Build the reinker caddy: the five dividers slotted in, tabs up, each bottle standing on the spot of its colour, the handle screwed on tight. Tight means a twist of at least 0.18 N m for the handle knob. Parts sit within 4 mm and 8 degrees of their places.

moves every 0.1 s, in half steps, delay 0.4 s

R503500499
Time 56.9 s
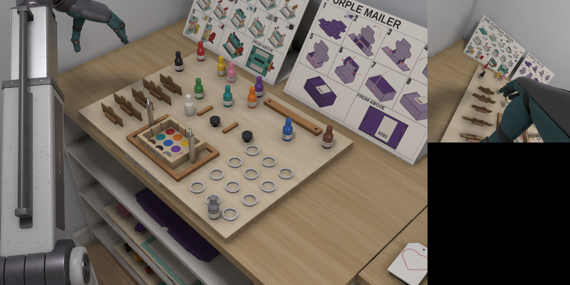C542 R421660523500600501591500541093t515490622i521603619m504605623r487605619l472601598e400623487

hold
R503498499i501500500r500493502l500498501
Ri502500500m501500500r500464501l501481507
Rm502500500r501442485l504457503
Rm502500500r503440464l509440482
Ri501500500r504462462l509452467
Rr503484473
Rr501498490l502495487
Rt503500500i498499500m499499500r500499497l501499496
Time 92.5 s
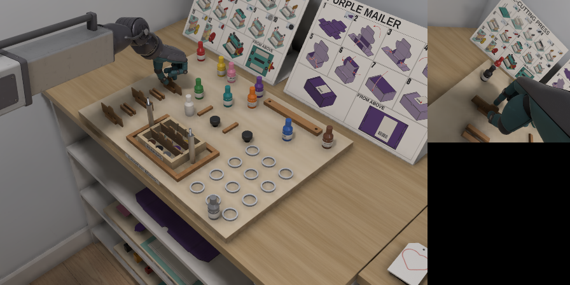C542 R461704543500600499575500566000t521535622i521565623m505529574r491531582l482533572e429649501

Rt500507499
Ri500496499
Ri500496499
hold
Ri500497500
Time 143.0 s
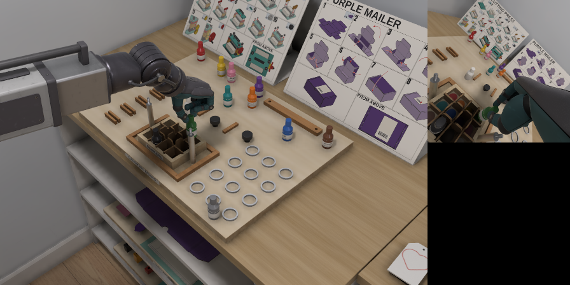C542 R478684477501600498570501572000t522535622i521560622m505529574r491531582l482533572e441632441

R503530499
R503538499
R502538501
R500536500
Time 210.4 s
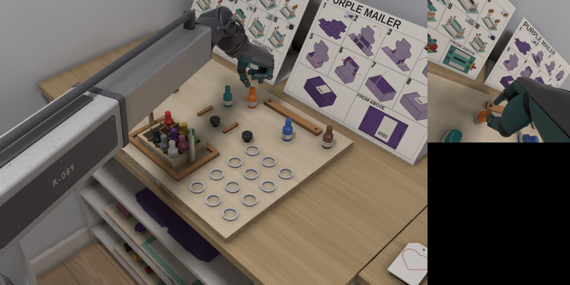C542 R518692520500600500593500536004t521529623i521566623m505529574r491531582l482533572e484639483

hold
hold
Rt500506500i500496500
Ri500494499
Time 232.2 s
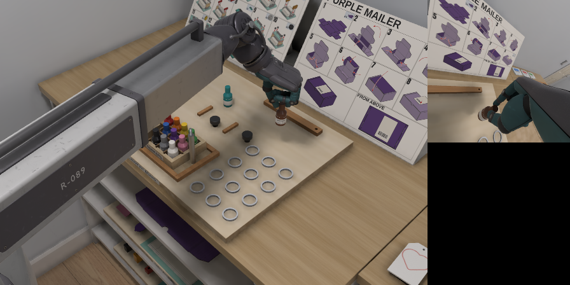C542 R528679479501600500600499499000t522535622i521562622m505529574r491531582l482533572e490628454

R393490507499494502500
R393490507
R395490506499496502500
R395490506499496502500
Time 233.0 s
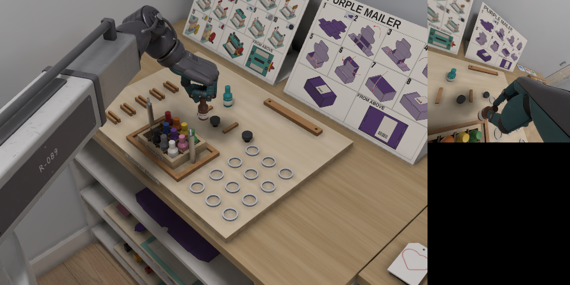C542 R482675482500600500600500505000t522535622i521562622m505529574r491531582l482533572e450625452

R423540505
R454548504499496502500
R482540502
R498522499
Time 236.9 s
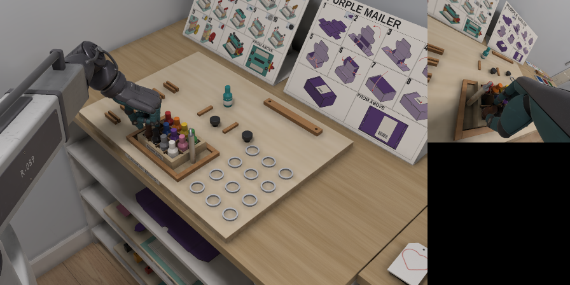C542 R450696483501600498599499510005t521528622i521568623m505529574r491531582l482533572e421642453

R502496501
R509474504
R524454509i500501500
R556462521
R585486536
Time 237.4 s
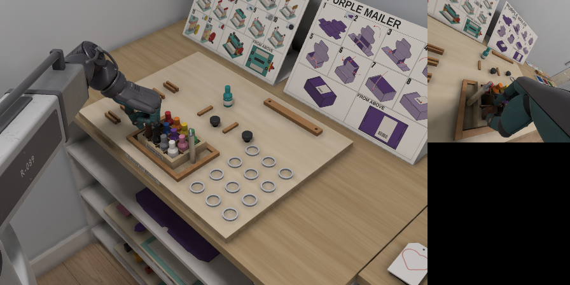C542 R450696483501600498599499510003t521529622i521565623m505529574r491531582l482533572e421642453

R600500546502500501500
R601504549
R595506553
R593506560
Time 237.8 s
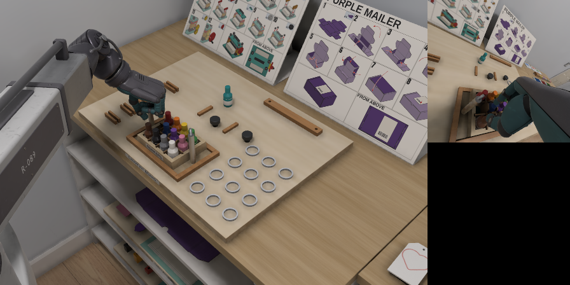C542 R456689486501600498599499510003t521529622i521567623m505529574r491531582l482533572e426636455

R587506569503500499500
R581506575
R575506579
R571506578502500501500
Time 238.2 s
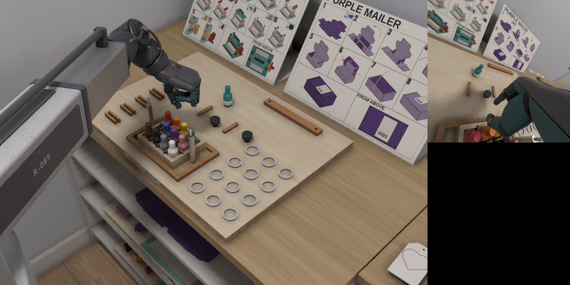C542 R476690496500600499599500510004t521529622i521567623m505529574r491531582l482533572e443637466

R554506561
R536506541
R518504520
hold
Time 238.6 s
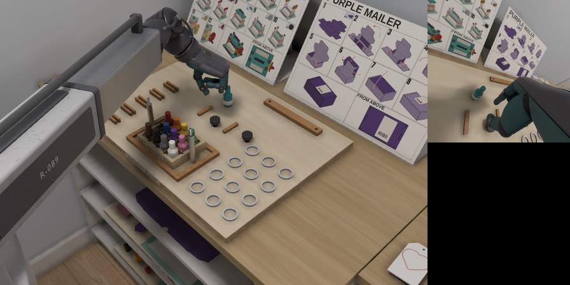C542 R493691512500600499599500510004t521529622i521567623m505529574r491531582l482533572e459638481

hold
hold
hold
hold
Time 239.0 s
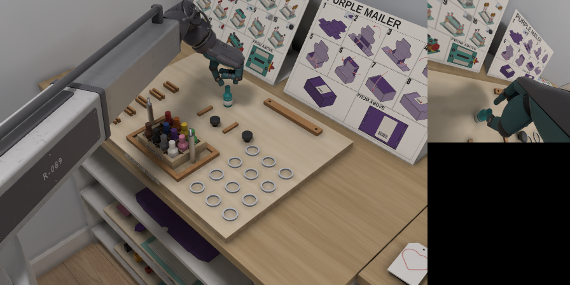C542 R501692522500600499599500510004t521529622i521567623m505529574r491531582l482533572e466639491

R501500498
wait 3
R498510499
R496520500
R497522501
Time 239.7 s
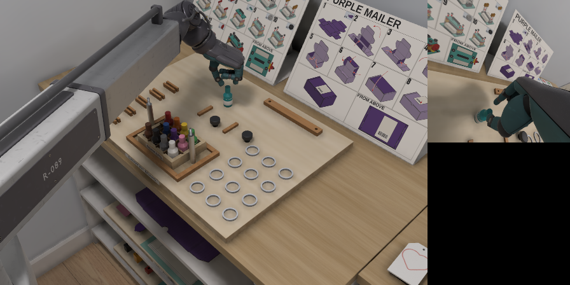C542 R501692522500600500599500510004t521529622i521567623m505529574r491531582l482533572e466639491

R500518500
R503510499
hold
R503500499
hold
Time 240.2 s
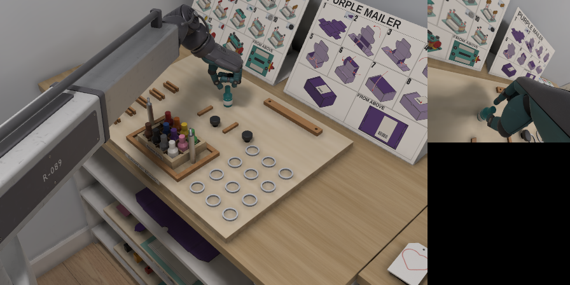C542 R500695522500600500599500510004t521529622i521567623m505529574r491531582l482533572e465642491

Rt500506500i500496499
Ri500494499
hold
Ri500496500
Rt499502500i500496500
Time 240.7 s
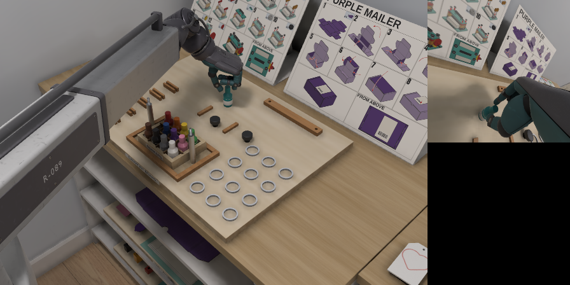C542 R500697522500600500599500510003t521529622i521567623m505529574r491531582l482533572e466644491

Rt499504499i499496499
Rt499505499i499494499
Rt500507498
Rt502508498i500495499
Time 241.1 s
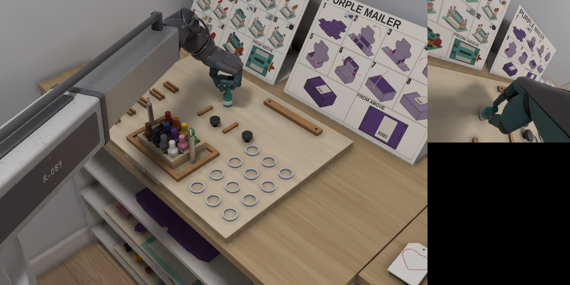C542 R500697522500600500599500510000t521534623i521562623m505529574r491531582l482533572e466644491

Rt503508497i500494499
hold
hold
R497470497500504500500
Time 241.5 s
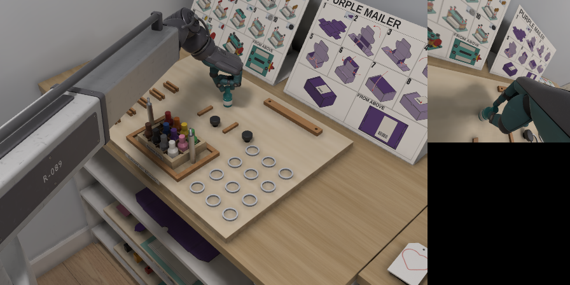C542 R500697522500600500599500510000t520535623i521560622m505529574r491531582l482533572e466644491

R489438489500506500500
R471422476500508500500
R449428459500510500500
R429444445500512500500
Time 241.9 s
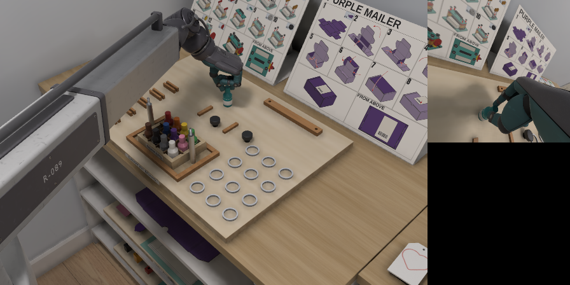C542 R500697522500600500599500510000t522535622i521560622m505529574r491531582l482533572e466644491

R419462437499512502500
R414478433499512502500
R414482433497512501500
R412482433497512501500
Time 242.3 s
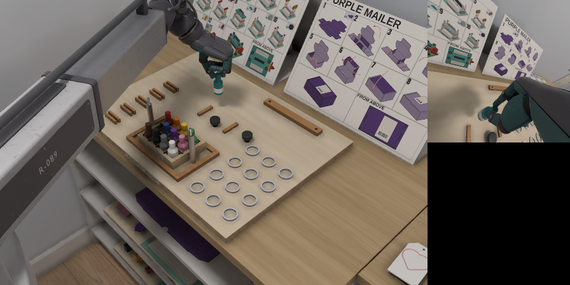C542 R492681516500600500600500503000t522535622i521560622m505529574r491531582l482533572e459632488

R414486434497512501500
R419506437499512502500
R429528445499512504500
R454542463497510503500
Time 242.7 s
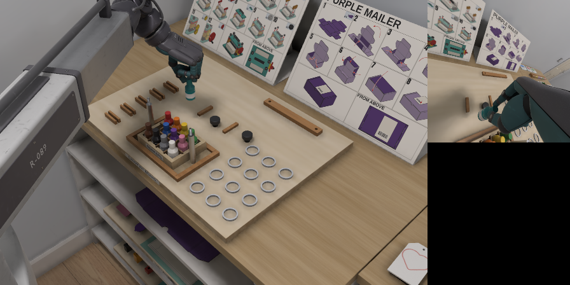C542 R474676502500600500600500495000t522535622i521560622m505529574r491531582l482533572e443626476

R483542483497506501500
R497530497
hold
hold
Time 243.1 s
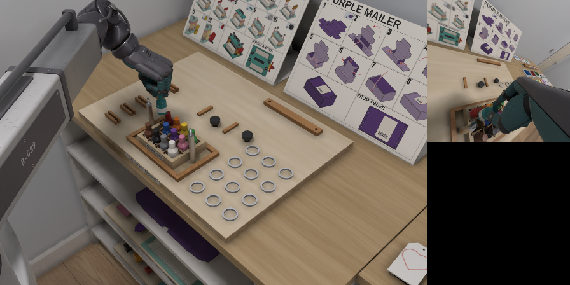C542 R457679490499600500599501486000t522535622i521560622m505529574r491531582l482533572e428627465

hold
R501502498498502499500
R501508498496502499500
R501520498
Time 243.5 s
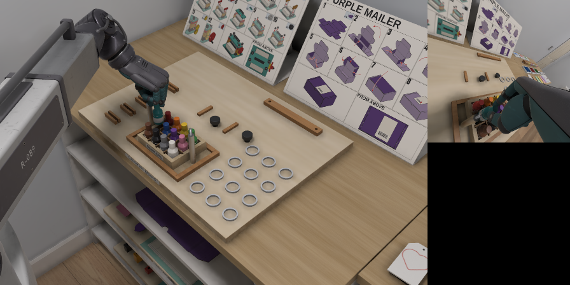C542 R456684489499600499599501485000t522535622i521560622m505529574r491531582l482533572e426632465

R503532499
R503536499
R502536501
R503534499
R503530499
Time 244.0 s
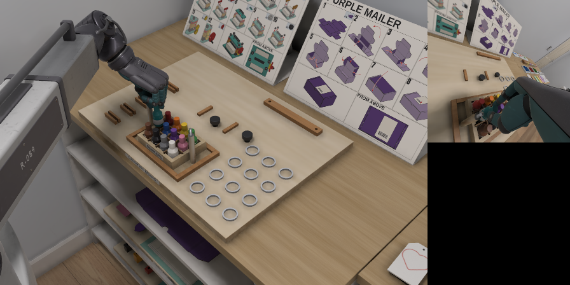C542 R456686489500600497599500484000t522535622i521560622m505529574r491531582l482533572e426634466

R503516499
R503506499
hold
hold
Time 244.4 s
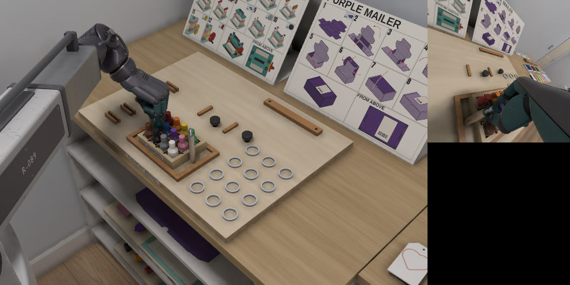C542 R456694489500600497599500484000t522535622i521560622m505529574r491531582l482533572e426640466

Rt501493500i500504501
Rt502490500
Rt503489500
Rt500495500i500504501
Rt498501500
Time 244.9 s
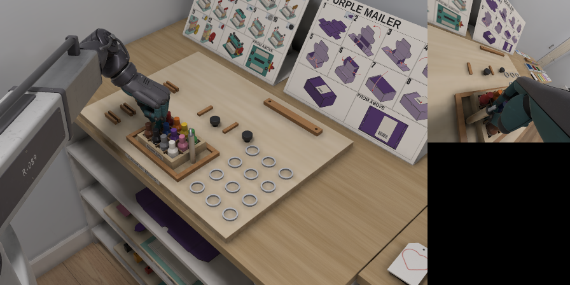C542 R456696489500600497599500484000t522535622i521560622m505529574r491531582l482533572e426642466

Rt497504500
hold
hold
Rt499501500
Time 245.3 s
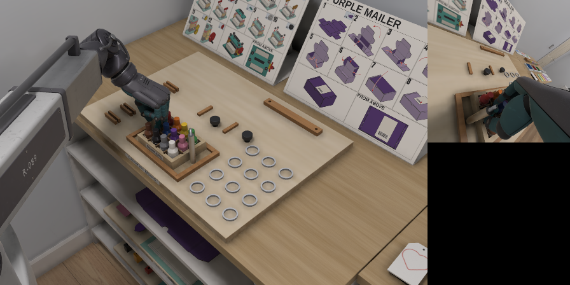C542 R456696489500600497599500484007t524525622i521565623m505529574r491531582l482533572e426642466

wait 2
R504472500500498500500t494497500i502502500m500525541r500500496l500499499
R514448503500494500500t494496500i503504500m501536547
R548460509500486500500i502504500m501535536
R582484516500478500500i501503499m501524513
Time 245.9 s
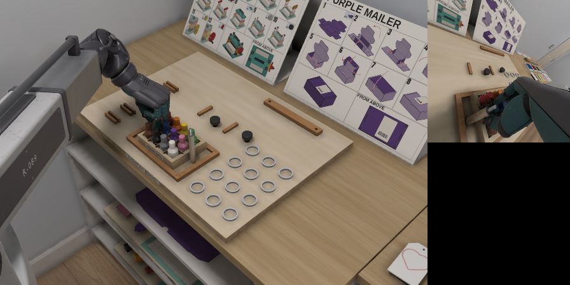C542 R456696489500600497599500484004t521529622i521567623m505529574r491531582l482533572e426642466

R602502519502472501500m501511504
R608508519502470501500i500500499
R608510519503472499500m500502501
R608510519503472499500
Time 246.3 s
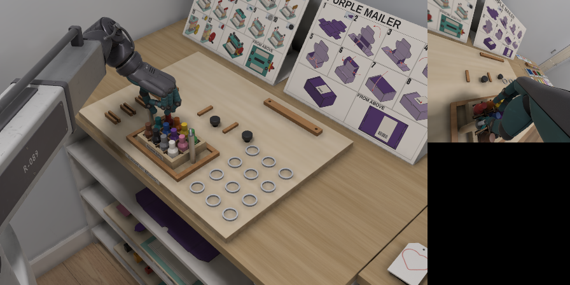C542 R462689490500600497600500491026t515525622i524570624m506563620r491531579l482532571e429636465

R606512519503472499500
R606512519503472499500
R607512521502472501500
R607512521502470501500
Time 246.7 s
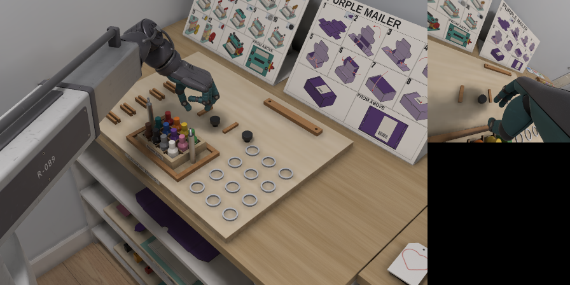C542 R484690495500600498599500511031t515525622i524571623m506570623r491531578l481532571e448637465

R606510520503470499500
R608510519503472499500
R608510519502472501500
R606514519502472501500
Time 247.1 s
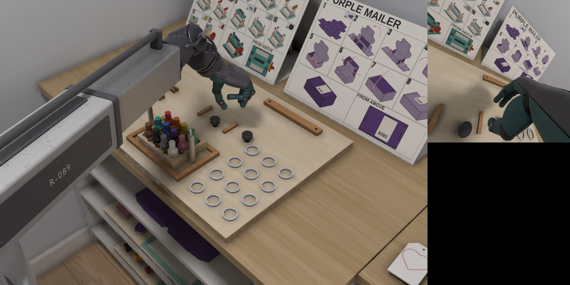C542 R505692499500600498595501531031t515525622i524571623m506571623r491531578l481532571e468639465

R598526518503472499500
R584538515504474500500
R554542510502480501500
R525540503502488501500
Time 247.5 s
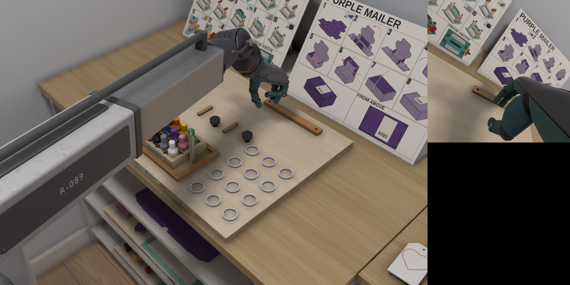C542 R527695504500600499586501551031t515525622i524571623m506571623r491531578l481532571e490641465

R506524500
hold
R501500498
hold
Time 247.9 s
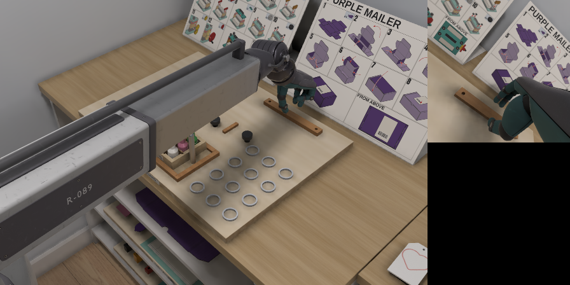C542 R542702507500600499577501564031t515525622i524571623m506571623r491531578l481532571e508647465

R501502498
R500510500
R499518502500498500500
R501522503
R502518501
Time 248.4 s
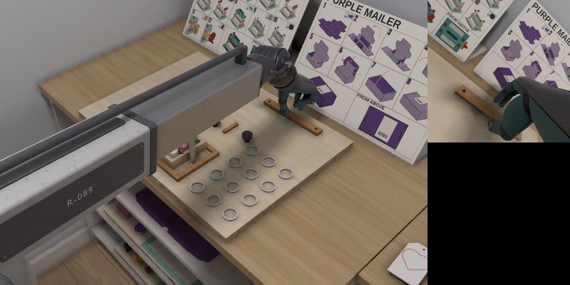C542 R542704507500600500576500565031t515525622i524571623m506571623r491531578l481532571e510650465

R501510498
hold
hold
Rt500499500
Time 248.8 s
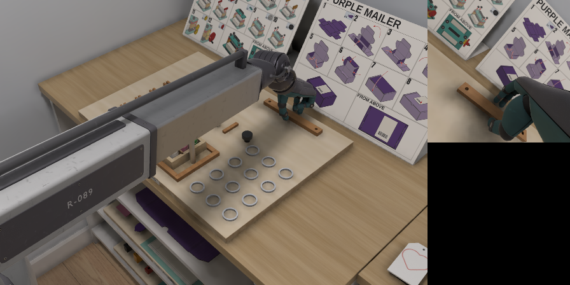C542 R542708507500600500575500566031t515525622i524571623m506571623r491531578l481532571e510653465

Rt500498500i497496500m498495501
Rt502511500m498496501
Rt502512500i498496500m498495500
Ri500496500m499494500
Ri500496500m499494499
Rm499493498
